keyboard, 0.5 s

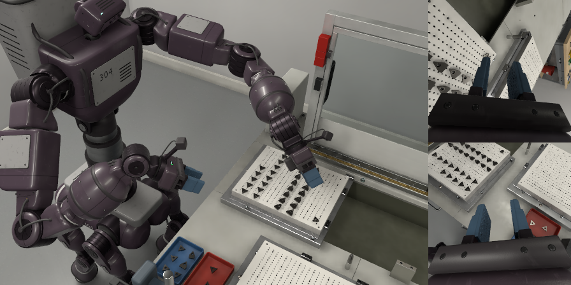R -43 830 786, 88 48 3, 15 -22 -96, 34. L 290 882 840, 49 68 -55, -3 -62 -78, 30. Camera 1022, 0 66 75, 100 0 0

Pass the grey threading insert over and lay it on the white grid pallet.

L> a4 r16 w6
